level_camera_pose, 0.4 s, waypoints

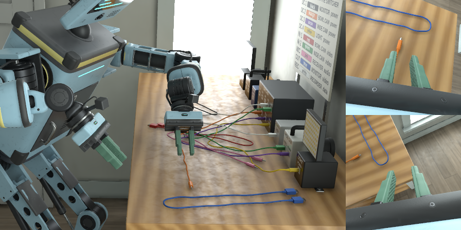R -113 526 1158, 70 71 -12, -18 0 -98, 30. L 61 594 1392, 9 70 -71, -99 -2 -14, 25. Base. Camera 679, 1 33 94, 100 -4 0
R472631540570571488482500402030 L515649598509570429401498486025 B500500500

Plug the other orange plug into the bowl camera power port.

R472631539 L519665585505570429400497491025
